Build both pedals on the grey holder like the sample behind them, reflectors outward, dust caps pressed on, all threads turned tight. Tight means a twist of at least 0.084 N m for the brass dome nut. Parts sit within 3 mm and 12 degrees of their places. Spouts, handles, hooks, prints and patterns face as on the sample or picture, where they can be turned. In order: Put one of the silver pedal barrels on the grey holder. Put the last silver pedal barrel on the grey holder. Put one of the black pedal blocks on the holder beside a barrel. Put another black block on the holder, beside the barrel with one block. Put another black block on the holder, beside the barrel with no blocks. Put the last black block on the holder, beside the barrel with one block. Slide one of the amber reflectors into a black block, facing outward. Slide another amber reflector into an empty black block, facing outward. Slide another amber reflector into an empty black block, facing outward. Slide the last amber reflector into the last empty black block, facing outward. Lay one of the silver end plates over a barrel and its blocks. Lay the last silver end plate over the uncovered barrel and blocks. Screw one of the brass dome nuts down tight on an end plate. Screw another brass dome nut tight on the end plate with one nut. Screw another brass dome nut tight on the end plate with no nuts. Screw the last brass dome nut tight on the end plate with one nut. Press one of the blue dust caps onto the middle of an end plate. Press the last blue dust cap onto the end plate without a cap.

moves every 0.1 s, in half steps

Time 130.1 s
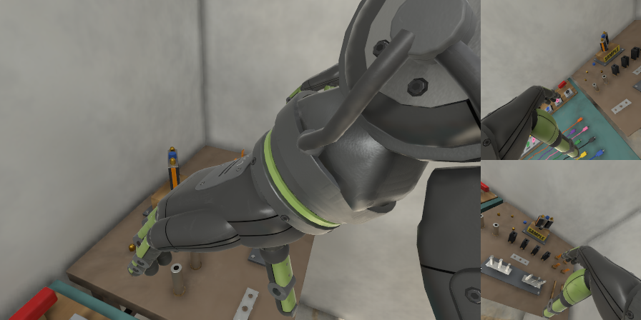C531 R546564397500600500412500547096t515488623i521606624m504606625r487607622l472604602e627552419 L499553288500600500588500452096t515512623i521394624m504394625r487393622l472396602e542555223

R503498500 L503498500
R503492500 L503492500
R503478500e499482499 L503478500e497480503
R503462500e499466499 L504460501e497464503
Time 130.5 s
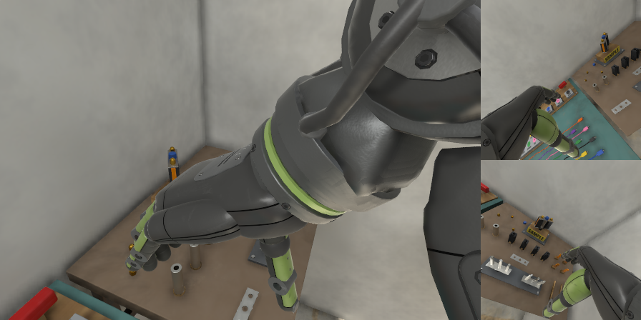C531 R546562397500600500412500547096t515488623i521606624m504606625r487607622l472604602e627551419 L499551288500600500588500452096t515512623i521394624m504394625r487393622l472396602e542553223

R503450500e499456499 L504450501e497458503
R503454500e499456499 L503454500e497458503
R503462500e500462500 L503462500e500462500
R503478500e501476501 L503476500e501474496
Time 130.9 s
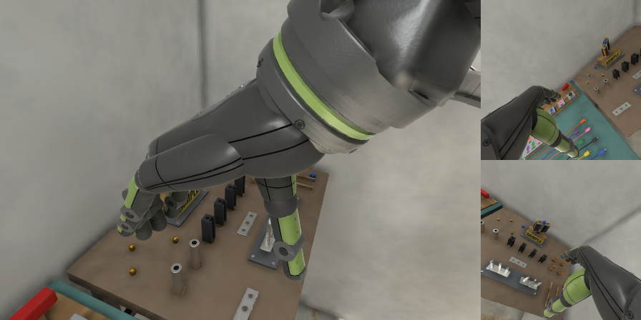C531 R546552397500600500412500547096t515488623i521606624m504606625r487607622l472604602e627542419 L500541288500600500588500452096t515512623i521394624m504394625r487393622l472396602e542544223

L503492500
hold
hold
hold
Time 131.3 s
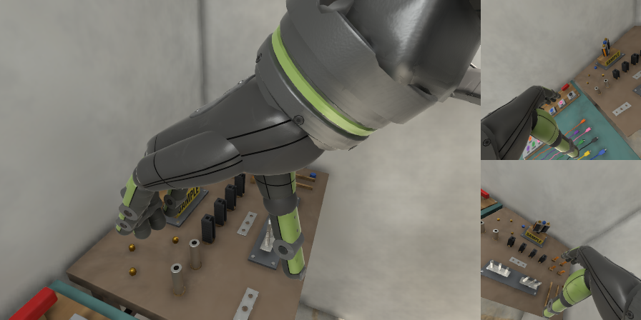C531 R546552397500600500412500547096t515488623i521606624m504606625r487607622l472604602e627541419 L499541288500600500588500452096t515512623i521394624m504394625r487393622l472396602e542543222

hold
B502503504
B508511513
B517523525
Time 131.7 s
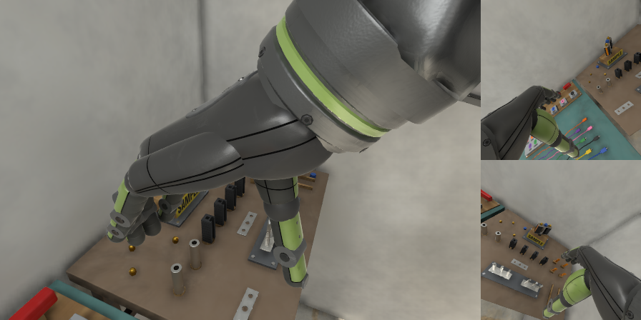C531 R544551396499600500411499545096t515488623i521606624m504606625r487607622l472604602e623540418 L499540285500600500588500453096t515512623i521394624m504394625r487393622l472396602e541543220

B524534537
B530543546
B533549553
B535551556
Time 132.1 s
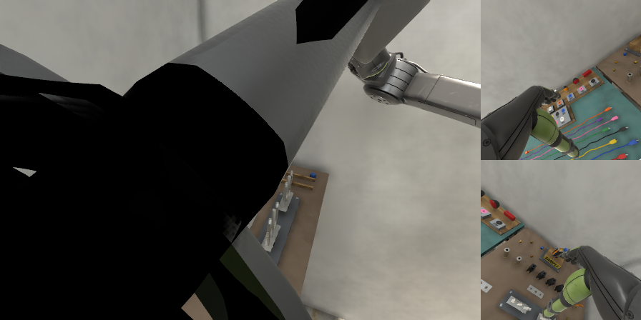C531 R511552370500600500406500533096t515488623i521606624m504606625r487607622l472604602e589540403 L481541255500600500594500465096t515512623i521394624m504394625r487393622l472396602e534543196

B534550555
B531547551
B527540544
B522531535
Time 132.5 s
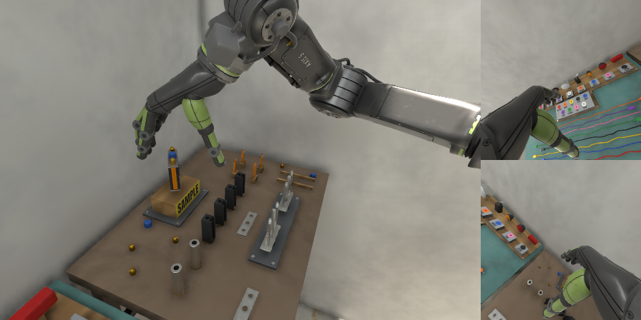C531 R481552335500600500402500518096t515488623i521606624m504606625r487607622l472604602e553540381 L469541217500600500598500480096t515512623i521394624m504394625r487393622l472396602e529543168

B515521524
R506498511 B507510511
hold
hold
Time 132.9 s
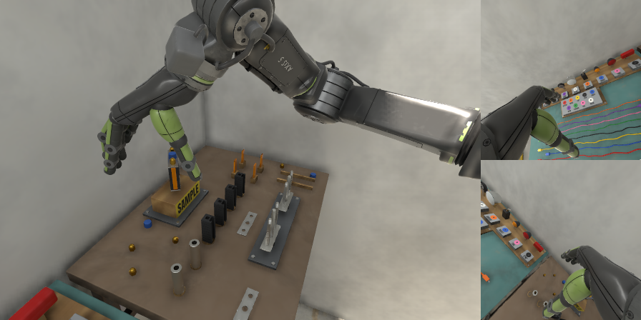C531 R474551326500600500401500514096t515488623i521606624m504606625r487607622l472604602e543541374 L467540207500600500599500484096t515512623i521394624m504394625r487393622l472396602e528542160

hold
hold
hold
hold
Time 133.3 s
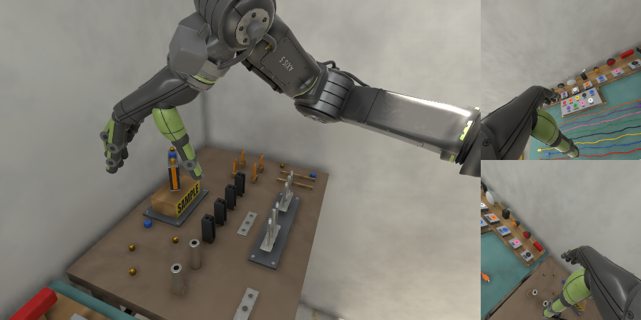C531 R474552326500600500401500514096t515488623i521606624m504606625r487607622l472604602e543540374 L467541207500600500599500484096t515512623i521394624m504394625r487393622l472396602e529543160

hold
hold
hold
hold
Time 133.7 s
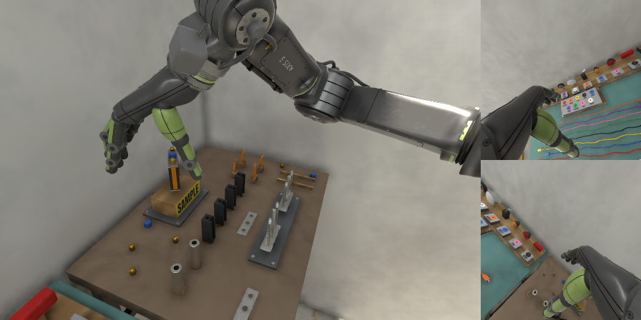C531 R474552326500600500401500514096t515488623i521606624m504606625r487607622l472604602e543540374 L467540207500600500599500484096t515512623i521394624m504394625r487393622l472396602e529543160

hold
Ri501500500m501500500r500484501l500495502
Ri502500500r500456492l502471507
Ri502500500m502500500r502439465l506443491
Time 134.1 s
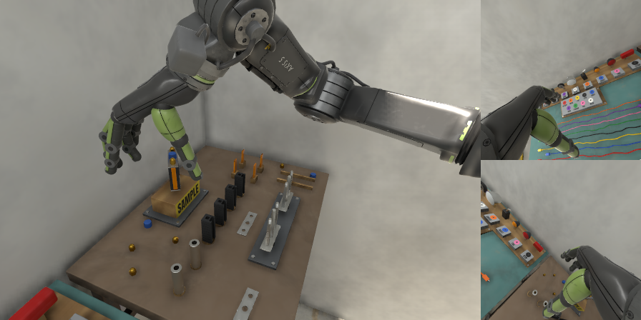C531 R474552326500600500401500514096t515488623i523605624m505606625r487573618l473584609e543540374 L467541207500600500599500484096t515512623i521394624m504394625r487393622l472396602e529543160

Rr503454448l507443463
Rl504469455
Rl501493468
Rl500500490
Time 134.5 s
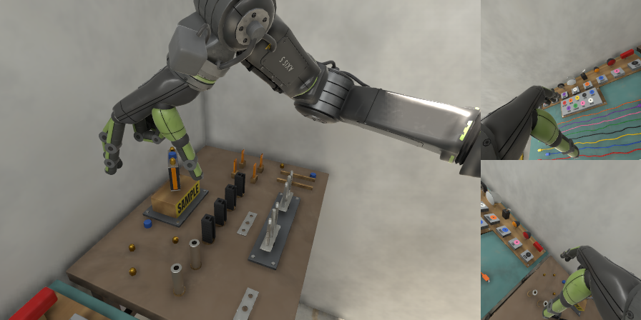C531 R474552326500600500401500514096t515488623i523606624m506606625r490540571l478539564e543540374 L467541207500600500599500484096t515512623i521394624m504394625r487393622l472396602e529543160

Rr500501495l501500495
R503498500r500501496
R504500496496500499500r500500498l500500498
R504502490490500499500r500500499
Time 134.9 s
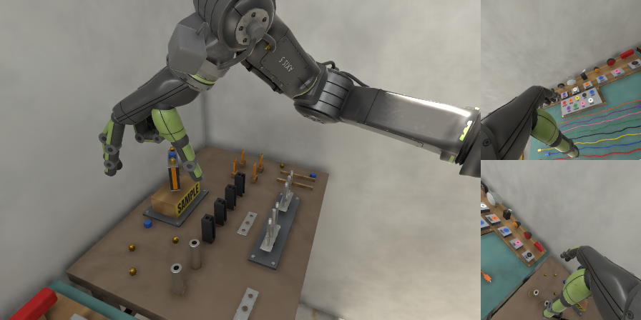C531 R474552325500600498401501514096t515488623i523606624m506606625r490540566l479539560e543541374 L467541207500600500599500484096t515512623i521394624m504394625r487393622l472396602e529543160

R504504484486500498500e501500501
R506504479482502496500l500501500e503494503
R508504471476502496500e503496503
R510506466470504494500e504502507
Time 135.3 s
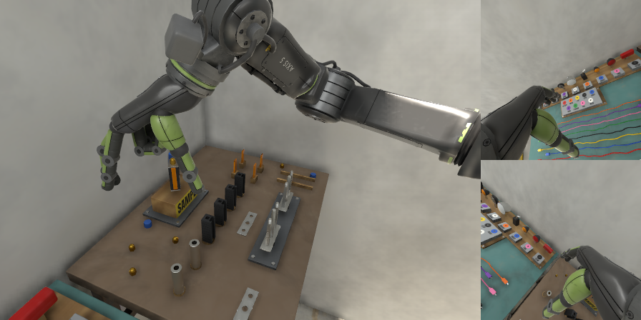C531 R475554319503598483401506515096t515488623i523606624m506606625r490540566l478539559e543540375 L467541207500600500599500484096t515512623i521394624m504394625r487393622l472396602e528543160

R513504460464506491500e506500506
R514502456459506488500e507498507
R518504451454508484500e506502506
R521490448450512480500e507500507
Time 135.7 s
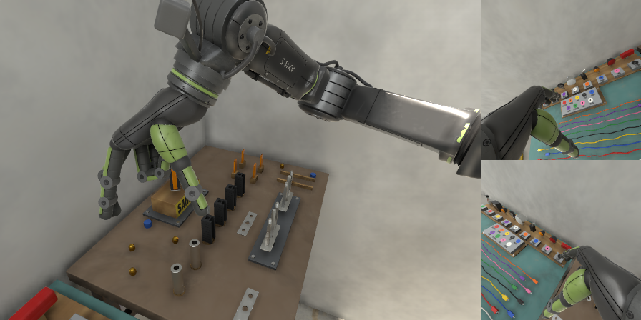C531 R478554307512588453404522516096t515488623i523606624m506606625r490540566l478539559e545541376 L467541207500600500599500484096t515512623i521394624m504394625r487393622l472396602e528543160

R523482447443514476500e507500510
R523478447438516472500e510502510 Le503490494
R521470448435520466500e512502511
R520464453434524459500e510506510 Le499506501
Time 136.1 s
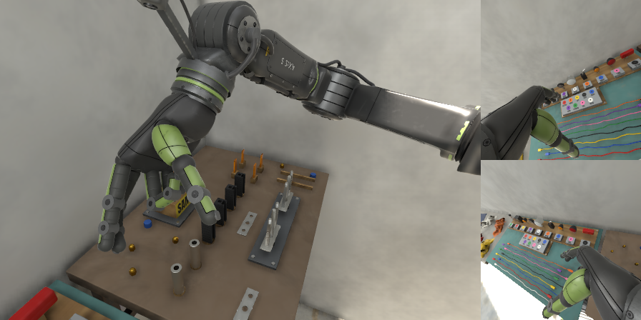C531 R483547294520553418415551512096t515488623i523606624m506606625r490540566l478539559e547541379 L467541207500600500599500484096t515512623i521394624m504394625r487393622l472396602e529542159

R514446459431526454500e512500511 Le496500502
R510444469426528447500e513502512 Le496500502
R501436479425530440500e515504514 Le497500500
R491432492425532434500e513504512 Le497500500
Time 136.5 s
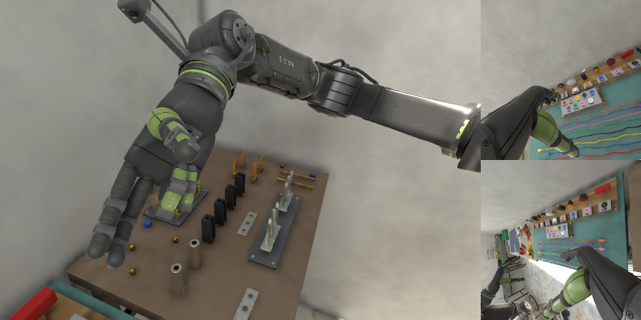C531 R484535288513503401440580495096t515488623i523606624m506606625r490540566l478539559e550541382 L467541207500600500599500484096t515512623i521394624m504394625r487393622l472396602e529542160

R483430506422532429500e516502512 Le497500500
R475436518420532422500e516504512 Le497500500
R470446523423528416500e513504510 Le497500500
R467464521424522409500e507504507 Le497500500
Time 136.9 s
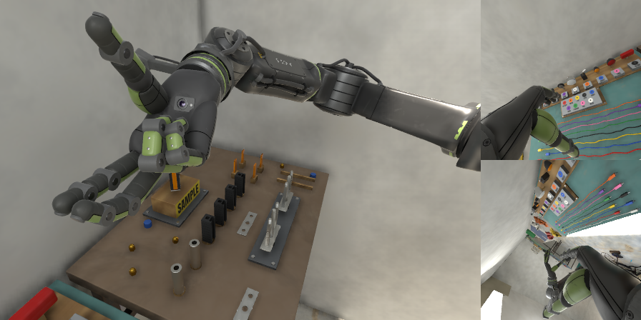C531 R477519291476452416486588454096t515488623i523606624m506606625r490540566l478539559e554541384 L467541207500600500599500484096t515512623i521394624m504394625r487393622l472396602e529542159

R462482522424520406500e504506504 Le497500500
R454488531421522406500e504506504 Le497500500
R443488545421526409500e503504503 Le497500500
R435496560421532412500e503502503 Le497500500
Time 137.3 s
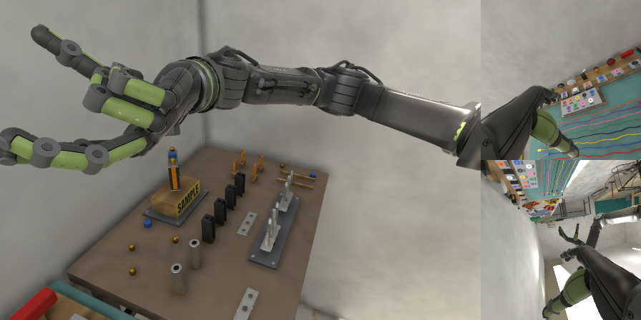C531 R464516299426450455524543413096t515488623i523606624m506606625r490540566l478539559e555542385 L467541207500600500599500484096t515512623i521394624m504394625r487393622l472396602e529542159

R435514568423536413500e504502504 Le497500500
R444538571423536413500
R454558569425534413500
R468576563428534413500
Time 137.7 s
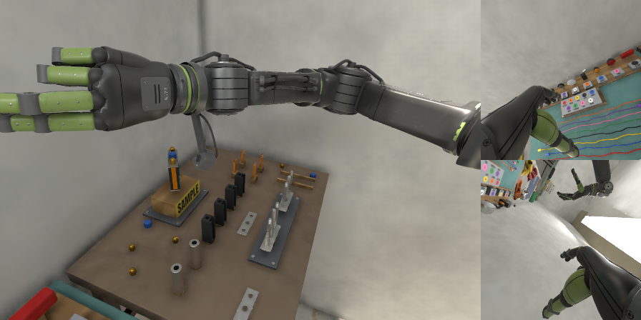C531 R449528317400505498501471404096t515488623i523606624m506606625r490540566l478539560e556541386 L467541207500600500599500484096t515512623i521394624m504394625r487393622l472396602e529542159

R484588554431536413500e504500501
R500598547435536414500 L503498500
R518600545441538420500
R530584550450542428500
